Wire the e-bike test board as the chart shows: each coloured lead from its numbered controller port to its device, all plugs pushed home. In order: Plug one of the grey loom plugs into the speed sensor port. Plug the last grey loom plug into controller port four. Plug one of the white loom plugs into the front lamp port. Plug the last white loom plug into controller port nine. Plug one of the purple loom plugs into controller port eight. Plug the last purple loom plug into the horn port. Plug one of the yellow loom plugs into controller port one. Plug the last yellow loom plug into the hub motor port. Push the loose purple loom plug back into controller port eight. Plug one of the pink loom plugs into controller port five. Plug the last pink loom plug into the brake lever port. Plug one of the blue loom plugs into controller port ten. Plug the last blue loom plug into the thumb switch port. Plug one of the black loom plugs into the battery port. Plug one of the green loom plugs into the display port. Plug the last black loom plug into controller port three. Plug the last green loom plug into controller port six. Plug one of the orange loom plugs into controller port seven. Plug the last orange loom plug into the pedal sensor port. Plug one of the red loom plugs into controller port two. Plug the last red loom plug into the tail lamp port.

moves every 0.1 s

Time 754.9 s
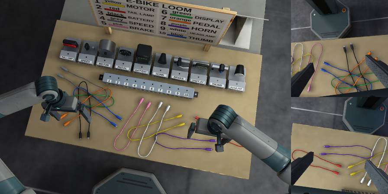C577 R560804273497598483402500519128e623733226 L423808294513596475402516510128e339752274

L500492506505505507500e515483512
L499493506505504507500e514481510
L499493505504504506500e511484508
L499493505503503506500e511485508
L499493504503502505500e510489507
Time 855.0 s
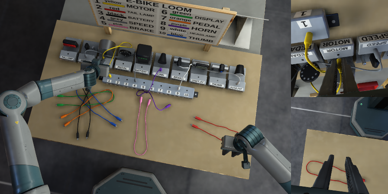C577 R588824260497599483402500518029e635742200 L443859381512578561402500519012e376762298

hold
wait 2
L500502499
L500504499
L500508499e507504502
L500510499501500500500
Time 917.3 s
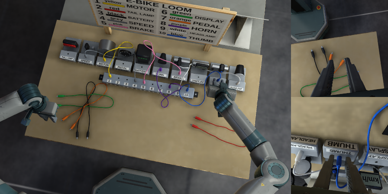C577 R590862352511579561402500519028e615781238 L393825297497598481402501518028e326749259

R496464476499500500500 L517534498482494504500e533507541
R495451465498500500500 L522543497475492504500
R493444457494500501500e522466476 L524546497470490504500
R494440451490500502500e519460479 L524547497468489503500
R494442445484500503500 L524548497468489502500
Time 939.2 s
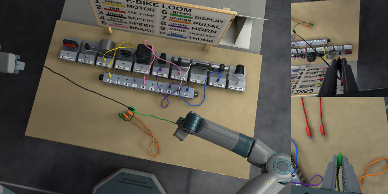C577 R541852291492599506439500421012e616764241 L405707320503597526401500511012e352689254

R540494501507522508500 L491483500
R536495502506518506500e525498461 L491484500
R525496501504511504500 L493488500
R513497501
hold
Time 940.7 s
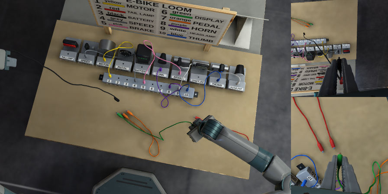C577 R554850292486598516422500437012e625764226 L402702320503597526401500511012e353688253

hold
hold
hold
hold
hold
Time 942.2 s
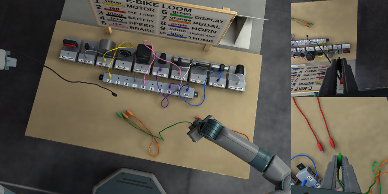C577 R554850292486598516422500437012e625764226 L402702320503597526401500511012e353688253

hold
hold
hold
hold
hold
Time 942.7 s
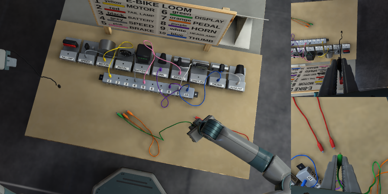C577 R554850292486598516422500437012e625764226 L402702320503597526401500511012e353688253

hold
R502492513501501500500
R506486528502504501500
R509482549505511503500
R512483562508518505500
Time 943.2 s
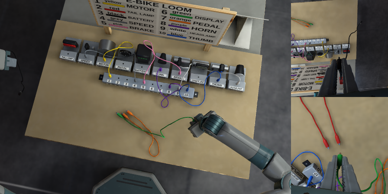C577 R555847299486597519420500440012e624763228 L402702320503597526401500511012e353688253

R514486571512526506500e490504516
R515489575515530506500e489507517
R515491575517533506500e487510519
R515492575518534505500e484513522
R515493575519534503500e478515529
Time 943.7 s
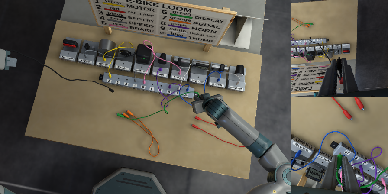C577 R561843329490591540403500476012e620765236 L402702320503597526401500511012e353688253

R515497576519533501500e473518533
R514508571517530500500e467524537
R512521562515526499500
R508534543510518499500
R505541524
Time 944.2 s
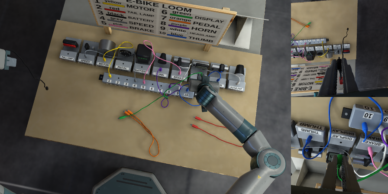C577 R566848356509581558401500515012e608774248 L401702321503597526401500511012e353688253

R502539510
R501531502502501499500
R500519500
hold
hold
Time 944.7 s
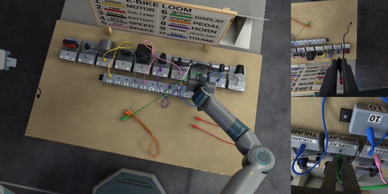C577 R567859359512579560402501519012e604782250 L402702320503597526401500511012e353688253

hold
R500500498
hold
hold
hold
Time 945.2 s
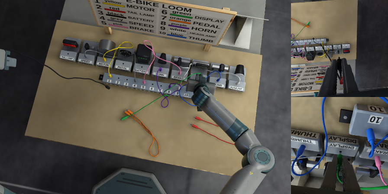C577 R567860359512579560402501518012e604783250 L402702320503597526401500511012e353688253

R500500499500500501500
R500502499
R500505499
R500509499e496503503
R500513499
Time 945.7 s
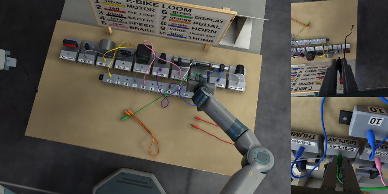C577 R567861359511579561402500519012e604783250 L401702320503597526401500511012e353688253

R500517498
R500516498
R500513498
R500504498
R500498498
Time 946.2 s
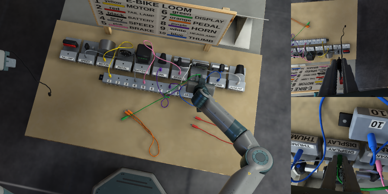C577 R567863359512578562402500519012e603785250 L401702320503597526401500511012e353688253

R500497498
hold
hold
hold
hold
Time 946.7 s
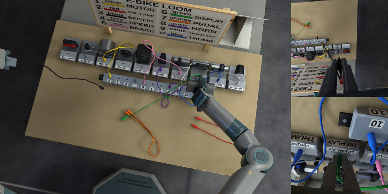C577 R567863359511579560402500518012e603784250 L402702320503597526401500511012e353688253

hold
hold
hold
hold
hold
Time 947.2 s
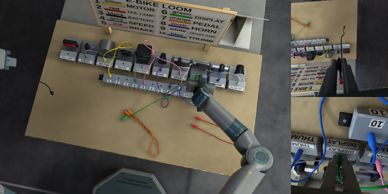C577 R567863359511579560402500518012e603784250 L402702320503597526401500511012e353688253

hold
hold
hold
hold
hold
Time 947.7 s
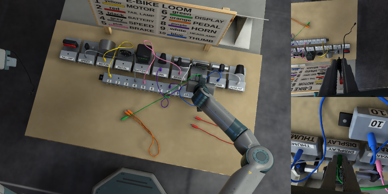C577 R567863359511579560402500518012e603784250 L402702320503597526401500511012e353688253

hold
hold
hold
hold
hold
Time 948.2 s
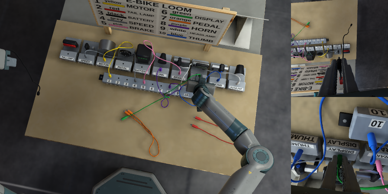C577 R567863359511579560402500518012e604784250 L402702320503597526401500511012e353688253

hold
hold
hold
hold
hold
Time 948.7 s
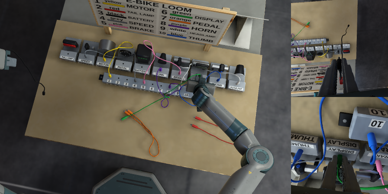C577 R567863359511579560402500518012e604784250 L402702320503597526401500511012e353688253

hold
hold
hold
hold
hold
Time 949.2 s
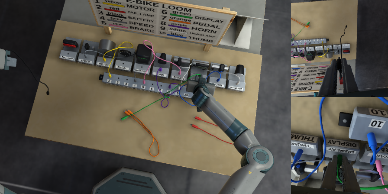C577 R567863359511579560402500518012e604784250 L402702320503597526401500511012e353688253

hold
hold
hold
hold
hold
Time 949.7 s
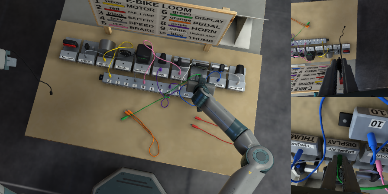C577 R567863359511579560402500518012e604784250 L402702320503597526401500511012e353688253

hold
hold
hold
hold
hold
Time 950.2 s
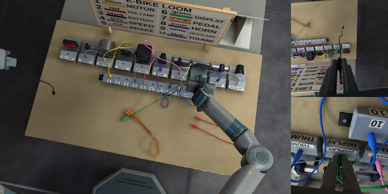C577 R567863359511579560402500518012e604784250 L402702320503597526401500511012e353688253

L501503498
L502523499501500500500e489510501
L503548500502501500500e477523502
L504571501503501500500e468534502
L504584501504501499500e465542503
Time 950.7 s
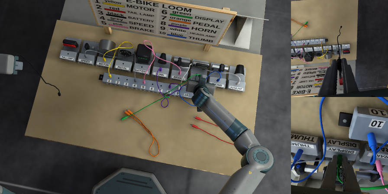C577 R567863359511579560402500518012e603784250 L402714321502596528401499512012e347693253

L506589501504501498500e467544504
L508590501504501498500e470544504
L514589503505501498500e478540508
L521586507506502498500e488535513
L532581514506502499500e501526522
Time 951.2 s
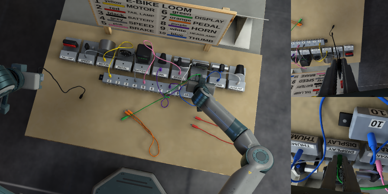C577 R567863359511579560402500518012e603784250 L405747323503594533401499512012e336710254

L542576519506502499500e513519530
L551569525506502498500e527512539
L558564529507501498500e536509544
L561560531507501498500e545508548
L563559532507502498500
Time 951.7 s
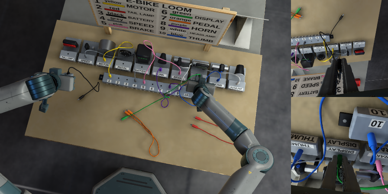C577 R567863359511579560402500519012e603784250 L426779334505591541401499514012e345715269

L564557532508502498500
L564558533508502498500
L564558532508502498500e562523547
L565557532507501498500
L565557532507501499500
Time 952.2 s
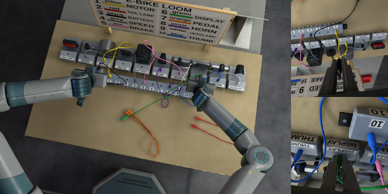C577 R567863359511579560402500519012e604784250 L451803348508587549401500516012e368722288

L565557531507501499500
L565557532507502499500
L565557531507502498500e571547529
L564558531507501498500e570548523
L561559531506501498500e571551518
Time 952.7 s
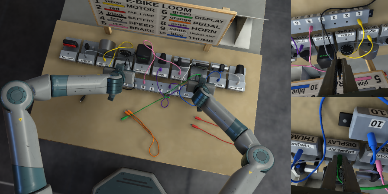C577 R567863359511579560402500518012e604784250 L477827361510583556402500518012e395738301

L552561529506501499500e562555512
L540562526505501499500e552557508
L525559519e538553503
L512552512e525544500
L504541506e516535499
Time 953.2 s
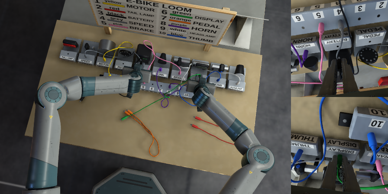C577 R567863359511579560402499518012e604784250 L492850370511580559402500519012e414758305

L500529503e511525499
L499517500
hold
hold
hold
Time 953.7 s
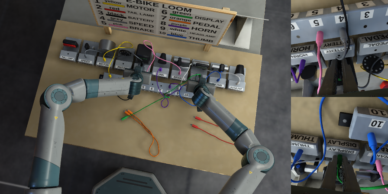C577 R567863359511579560402499518012e604784250 L493860372511579560402500519012e415764304

L499499499
hold
hold
hold
L498499500
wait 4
L499500499
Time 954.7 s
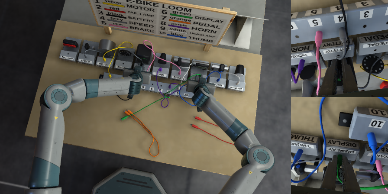C577 R567863359511579560402499518012e604784250 L493860372511579560402500519012e415764304

L499502498
L499505498
L500508498
L499513499
L499516498
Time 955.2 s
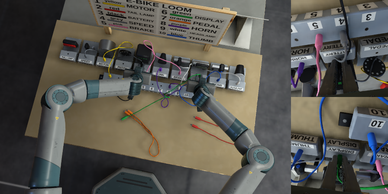C577 R567863359511579560402499518012e604784250 L493863372511579560402500519012e416766304

L499514498
hold
L498503499499500500500
L498497499
L498496499
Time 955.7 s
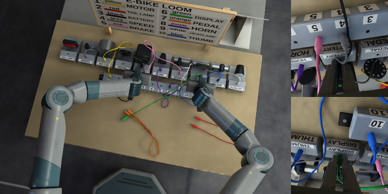C577 R567863359511579560402499518012e604784250 L493864372512579561402500519012e416768304

hold
hold
hold
R500497498500500499516 L499496499501500500516
hold
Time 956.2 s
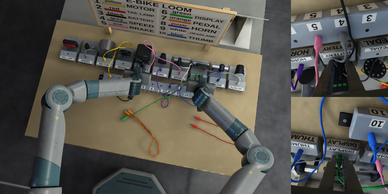C577 R567863359511579560402500518028e604784250 L493863372512579560402500519028e415767304

L499498498
R499500498500500500500
R498493495 L498492493e502493501
R496481486 L496477483
R495464476 L494458471
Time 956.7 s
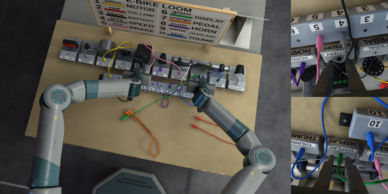C577 R567860357511579560402500518028e605783249 L492859369512579561402500519028e415765304

R493452466e521476485 L491443461e478459502
R493444459497500501500e522468484 L488436455496501501500e476451498
R495442453492500502500e521462485 L483434453490502502500e473444496
R500444448487500502500e521461483 L472439455483504504500
R505448442483500503500e521460480 L457447460477507506500
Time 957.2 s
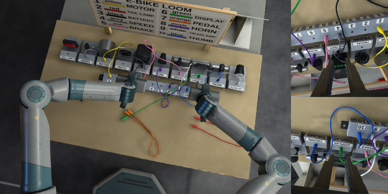C577 R566838339510584554402500519028e614770242 L486835352511585552402500521028e403745304

R510455437481500503500e520463478 L440460468471508508500
R514462431479500504500 L427474477467509510500
R518471427477500505500 L420488485464510511500
R521478423475500505500 L417496490462511512500
R523486421475500505500 L417504492462512513500
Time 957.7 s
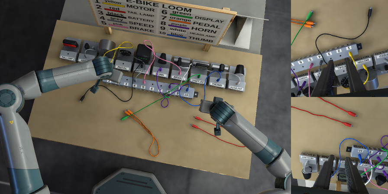C577 R573825312505596528402500519028e624758230 L456828345501600508406498534028e385736299

R523492420475500505500 L417511493462512514500
R523495419475500505500e516491466 L421521493463511515500e520533510
R523497419476500505500 L427535493465511516500e537542514
R523498420478500504500 L440548493469510516500
R522499423480500504500 L454559492473509515500
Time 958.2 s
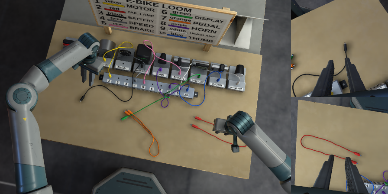C577 R582824283500600500402500519028e631755214 L429838343482592466412500548028e390749302

R520500429483500503500 L469562491478507513500
R518499438487500503500 L481559490485506510500
R513499454 L489545491491504507500
R507499472 L494527493
hold
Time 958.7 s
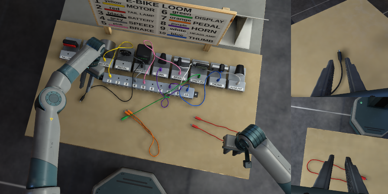C577 R589824261496599484402499519028e636756199 L421859340467579448416500554028e408771304

R499499495
hold
R499499499499500500500 L499500499500500500500
hold
hold
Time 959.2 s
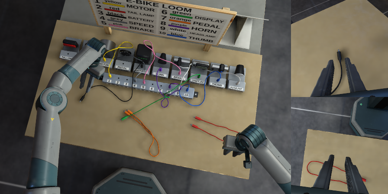C577 R589824260496598483402499519028e636756199 L420859340467579448416500554028e409772303

hold
hold
hold
R498499500
R497499500
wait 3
